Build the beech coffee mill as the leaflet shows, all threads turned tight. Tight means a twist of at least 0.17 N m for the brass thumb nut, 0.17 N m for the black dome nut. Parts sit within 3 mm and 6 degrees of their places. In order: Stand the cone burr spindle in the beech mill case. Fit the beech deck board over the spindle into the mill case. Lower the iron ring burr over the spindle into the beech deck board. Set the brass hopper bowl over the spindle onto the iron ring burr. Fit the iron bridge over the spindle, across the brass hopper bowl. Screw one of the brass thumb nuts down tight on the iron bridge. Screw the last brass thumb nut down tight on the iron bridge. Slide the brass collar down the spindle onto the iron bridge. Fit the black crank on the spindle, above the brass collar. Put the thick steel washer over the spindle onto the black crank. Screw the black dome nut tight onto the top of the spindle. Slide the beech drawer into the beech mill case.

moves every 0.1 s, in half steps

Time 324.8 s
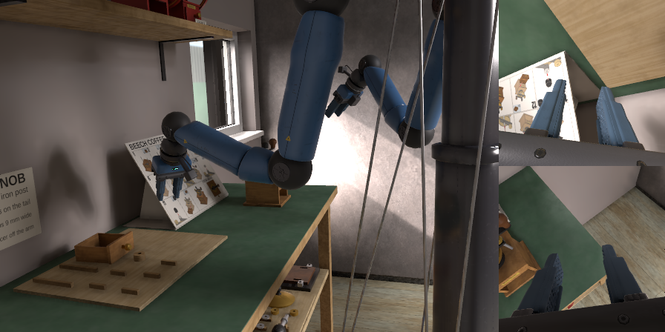C510 R573531665453571553576500566046e617539574 L436574554473586543415500448036e518545491

L476516437507462505500
L475514435507464505500
L472514435505464506500
L472516435504462507500
L474516436504462507500
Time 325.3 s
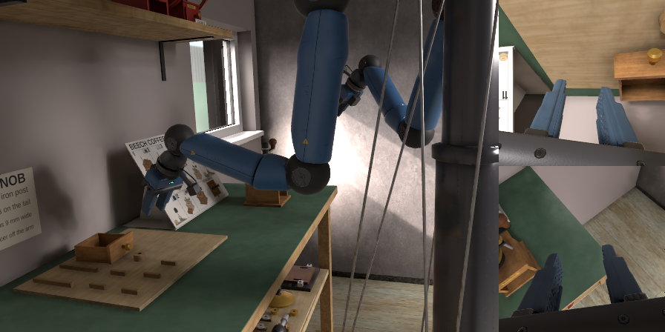C510 R573531665453571553576500566046e617539574 L428578536455582535439500421036e527547486

L471516436505464509500
L468516436505464509500
L469516440504464507500
L473512452502470506500
L481508467501480504500
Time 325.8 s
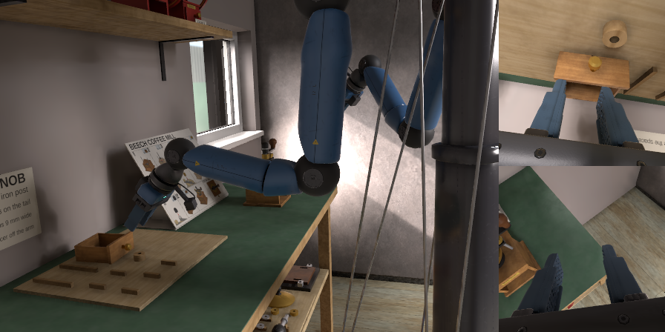C510 R573531665453571553576500566046e617539574 L420582520440577521468500405036e531547483

L489504483500490503500
L496500495
hold
hold
L494522505500498500500
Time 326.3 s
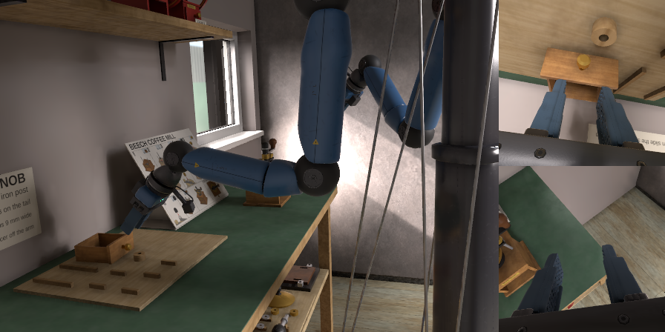C510 R573531665453571553576500566046e617539574 L418583518438576518472500404036e531547483

L486544509
L484552508
L482552507
L488542505
L496526501500498500500
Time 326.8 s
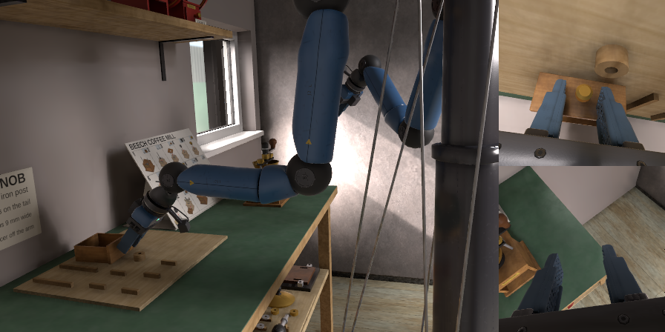C510 R573531665453571553576500566046e617539574 L414596519438577517473500404036e527547485

L500514500
hold
hold
L502498499500500500463
hold
hold
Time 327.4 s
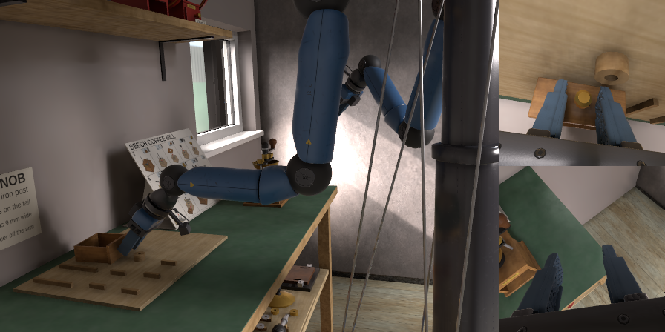C510 R573531665453571553576500566046e617539574 L414597519438577517474500403027e527547485

L500500500
hold
hold
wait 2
L503474503502498496500
L509448508505494491500
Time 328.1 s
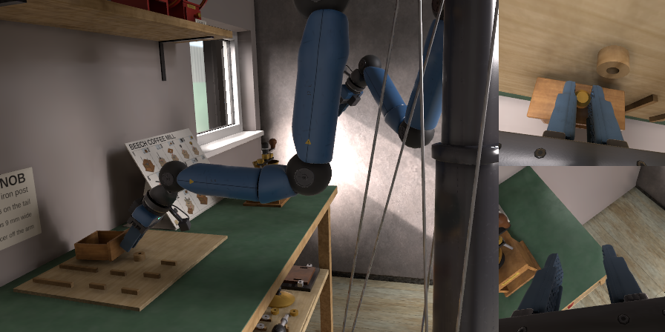C510 R573531665453571553576500566046e617539574 L415594520440578517475502403017e527547485

L528436528510488484500
L551438549515484477500
L562444560519482476500
L567452566521482475500
L570456569524482475500
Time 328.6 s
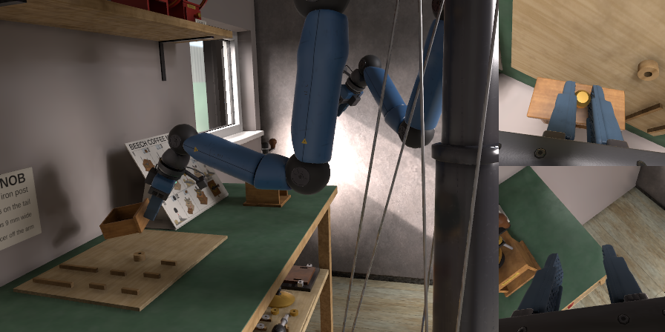C510 R573531665453571553576500565046e617539574 L430579534454586521493520402017e526547486

L570456569525482477500
L570458569526480478500
L568456571526480478500
L568456571526482481500
L567454572529482484500
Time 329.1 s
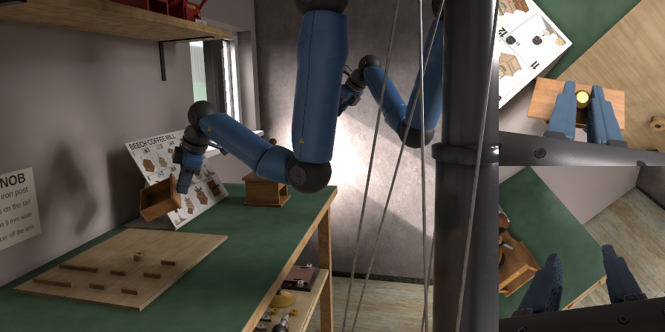C510 R573531665453571553576500566046e617539574 L449567553466587535517542411017e527547488

L567454572530482486500
L567454572530482486500
L567454572531482487500
L567454572532482489500
L567458572532482492500
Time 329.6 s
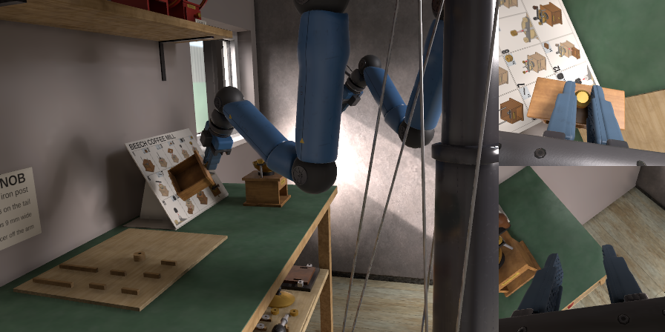C510 R573531665453571553576500566046e617539574 L468554573468579553537562431017e530547488

L561468569532482495500
L548494552527486496500
L529518533522490498500
L513518515
L504506502503498500500
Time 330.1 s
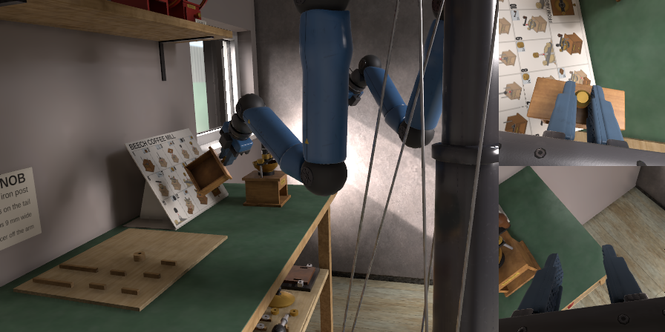C510 R573531665453571553576500566046e617539574 L477555583464569563545572447017e535548484

hold
hold
B500500499
B499499490
L500498500 B497497473
B496496455
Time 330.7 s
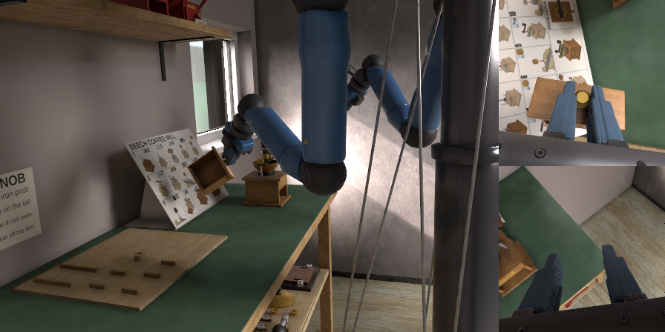C510 R579531665456571555578500563046e621539573 L480555587467569564544572446017e535548485

B495495444
B494494441
B495494447
B496495458
B498498476
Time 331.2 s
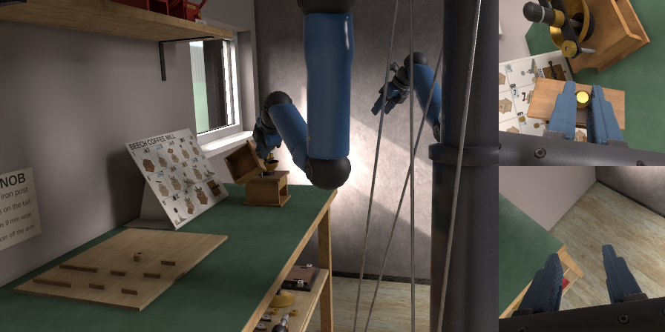C510 R619531663467571563589501546046e641539564 L507554606479569569532572438017e539548496

hold
hold
hold
hold
hold
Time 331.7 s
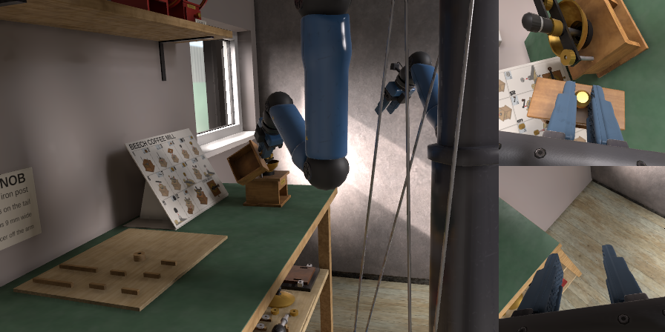C510 R620531663468571563589500545046e641539563 L507555607481569570531572438017e539548497

hold
hold
hold
hold
L503470513505502503500
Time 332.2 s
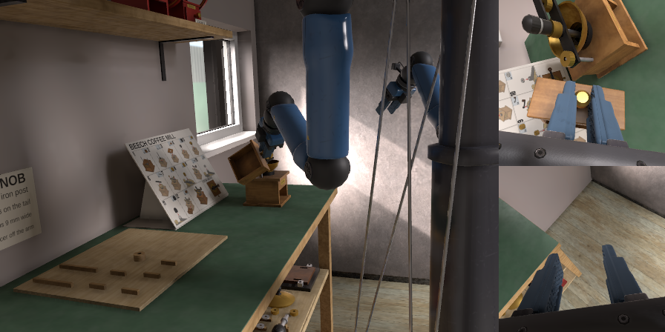C510 R621531663468571563589500545046e641539563 L507555607481569570531572438017e539548497

L509438526510504510500
L516416536516504513500
L523404541519504513500
L532398539519506513500
L539402532519508513500
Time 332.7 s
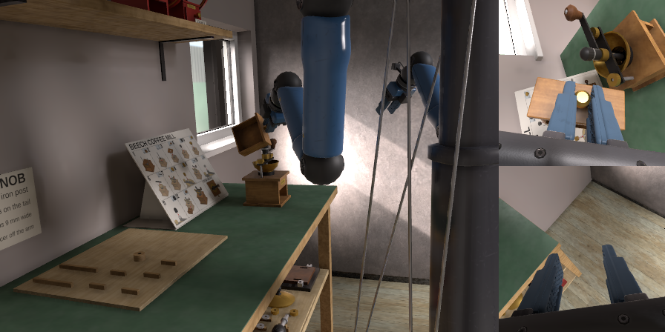C510 R621531663468571563589500545046e641539563 L513532617477556579520583447017e537547507

L559418521516510510500
L579442508510514510500
L589490492499518508500
L592536479489518509500
L587562477482516510500
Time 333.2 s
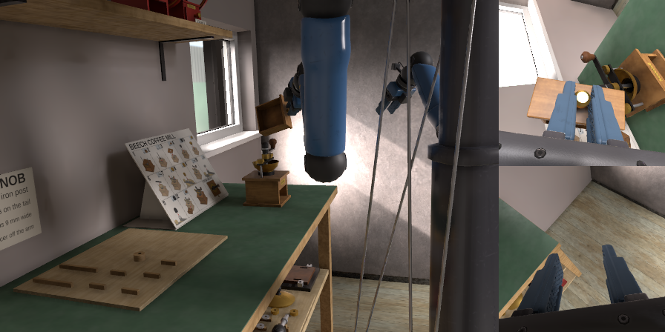C510 R621531663468571563589500545046e641539563 L534524617483551584506586449017e540547508

L581574482479516509500
L574582489476516512500
L569588495473514514500
L561592502473510517500
L550594508472506520500
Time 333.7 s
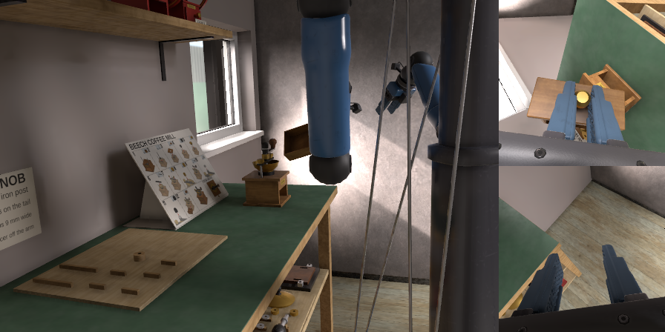C510 R621531663468571563589500545046e641539563 L554547615485568572488571431017e543547506

L540594514471504521500
L530590517472502523500
L521582519473500524500
L514576520473500524500
L507568521473498524500
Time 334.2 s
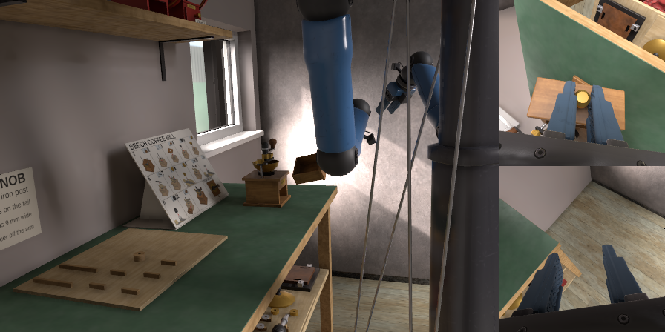C510 R621531663468571563589500545046e641539563 L561571620469580552474546415017e549544518

L502564519473498524500
L501558514472498526500
L498552510475498526500
L494546502475498526500
L489542496473500524500
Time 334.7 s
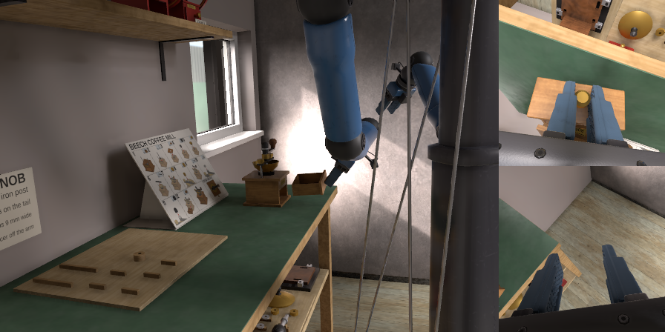C510 R621531663468571563589500545046e641539563 L561588623448580530468515406017e557537533

L488532492480500519500
L490524490486500514500
L494512492492500506500
hold
hold
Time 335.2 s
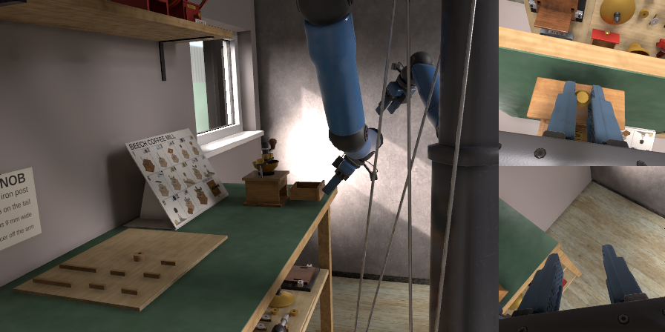C510 R621531663468571563589500545046e641539563 L559593622440577521467500406017e560534538

L500498500
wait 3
L503498500
hold
hold
L500500500
hold
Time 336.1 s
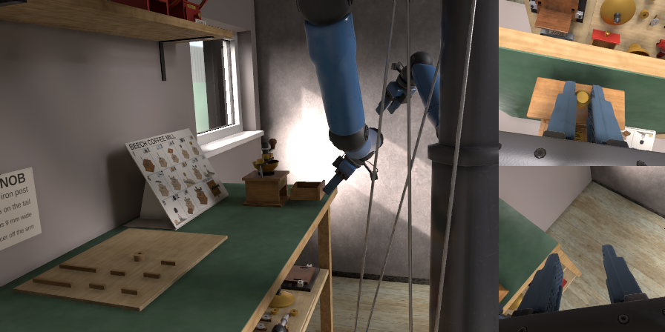C510 R621531663468571563589500545046e641539563 L559593622440577521467500406017e560534539

L494500505500496500500
L487502513500490500500
L481506518499488498500
L481506521499488498500
L484508516499490498500
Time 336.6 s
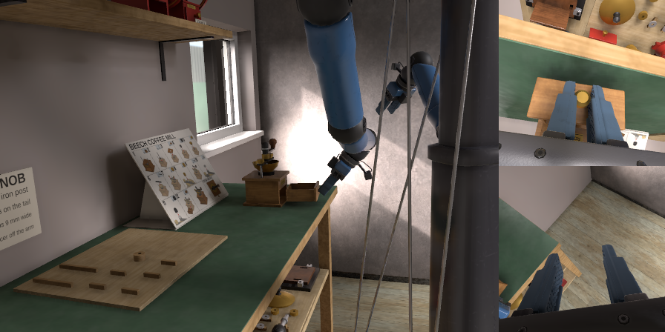C510 R621531663468571563589500545046e641539563 L555595626439578515476500403017e561529545

L488510507
L487510503
L485504504
L489498506
L496498508
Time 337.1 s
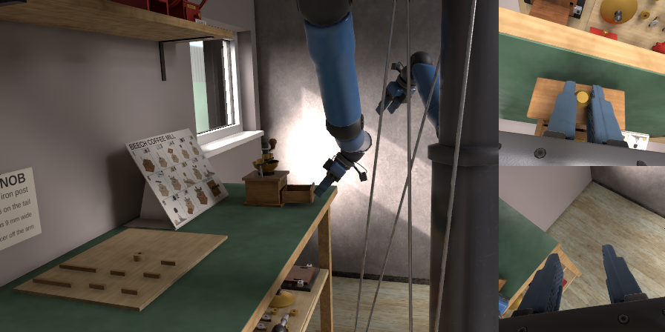C510 R621531663468571563589500545046e641539563 L552596628439578514477499403017e560527548

L499500508
L497498503501504502500
L493498498501508502500
L491500495500510500500
L489498493500510500500
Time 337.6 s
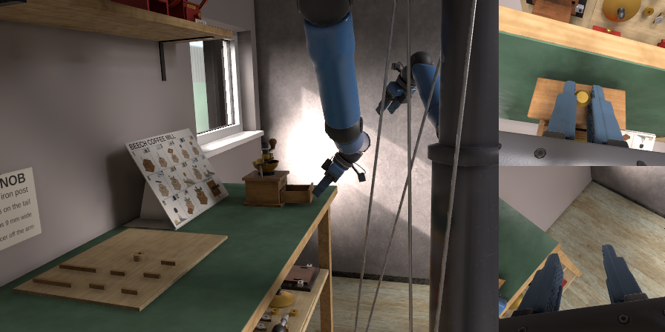C510 R621531663468571563589500545046e641539563 L550596628439578517472500404017e559529546

L488500492500512500500
L485500494500508500500
L483498498500504500500
L487498500
hold
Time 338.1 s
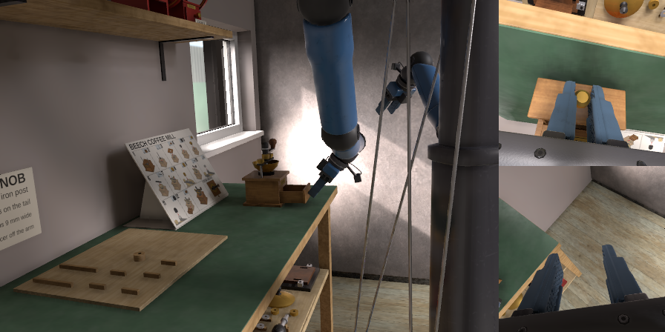C510 R621531663468571563589500545046e641539563 L547596627441578520467500406017e556533541

L497500500
hold
hold
L477498506
L453498515
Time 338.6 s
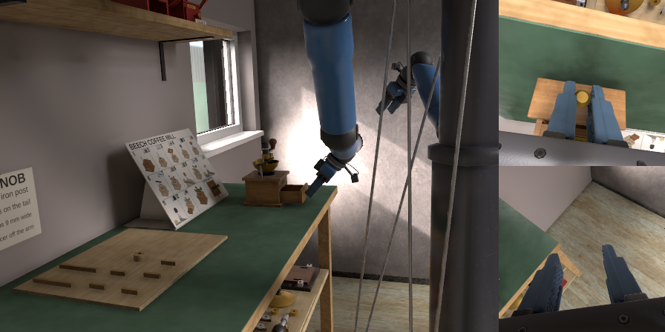C510 R621531663468571563589500545046e641539563 L543596628441578520467500405017e555533542

L441500520
L438498520
L446498516
L457498514501500502500
L470498511
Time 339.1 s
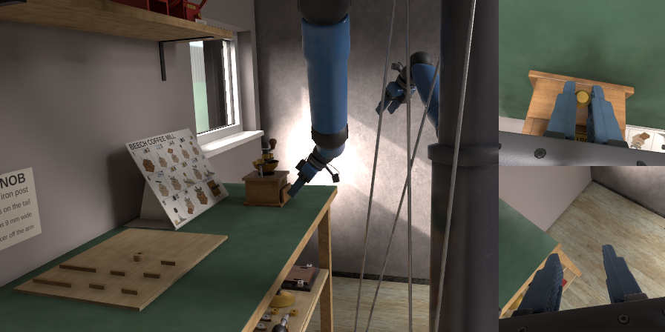C510 R621531663468571563589500545046e641539563 L529596633441578520467500406017e549532544

L479498507500500503500
hold
hold
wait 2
L497500503501500502515
hold
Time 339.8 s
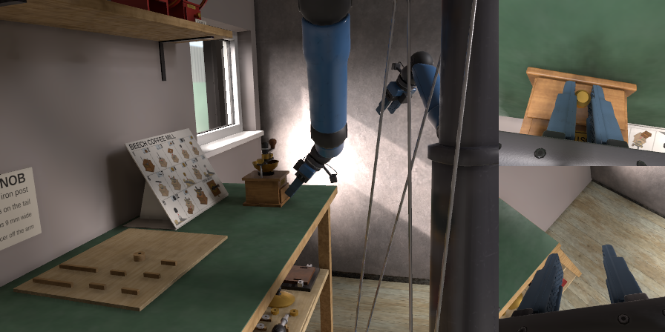C510 R621531663468571563589500545046e641539563 L528596633440577520467499406017e549532545

hold
L494500502
hold
hold
hold
hold
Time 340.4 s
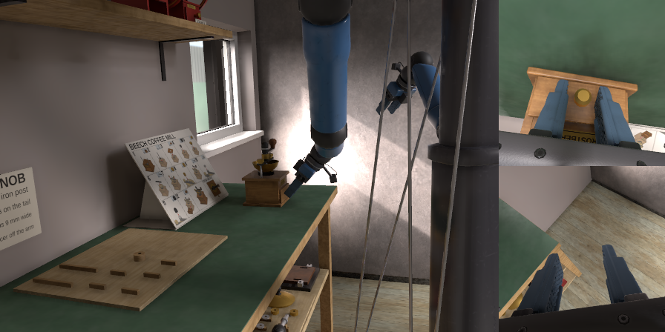C510 R621531663468571563589501545046e641539563 L527596634440577520467499406032e549532545

L513476494500500500528
L531452490
L543430486
L543418483
L537426485
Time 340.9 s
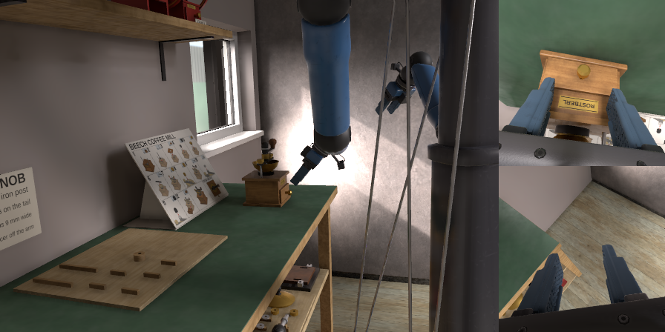C510 R621531663468571563589500545046e641539564 L535582631440577521467499406060e551534541

L526446491
L513472494
hold
hold
hold
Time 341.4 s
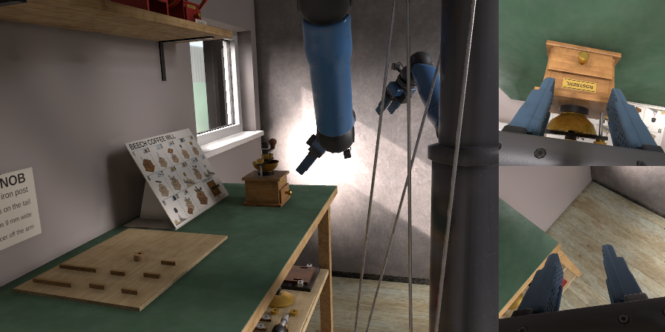C510 R621531663468571563589500545046e641539563 L539575629440577520467499406060e552534541

hold
hold
hold
hold
hold
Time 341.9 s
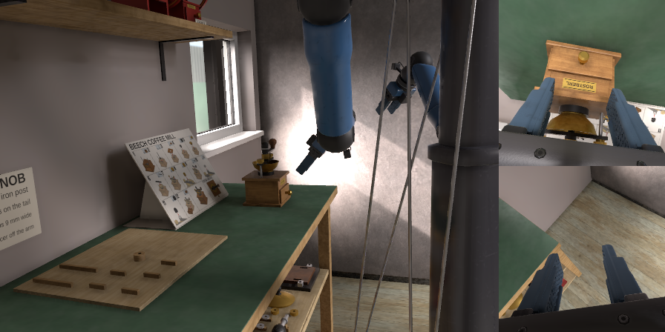C510 R621531663468571563589500545046e641539563 L539575629440577520467499406060e552534541

hold
hold
hold
hold
hold
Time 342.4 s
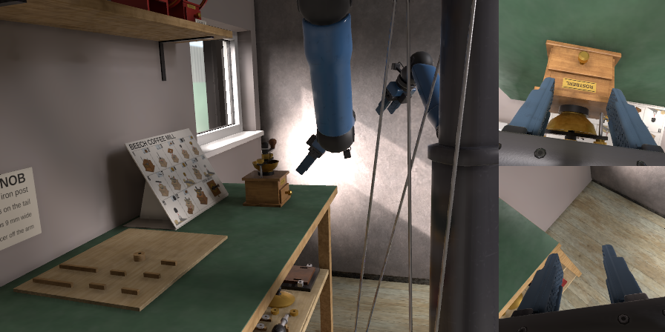C510 R621531663468571563589500545046e641539563 L539575629440577520467499406060e552534541

done
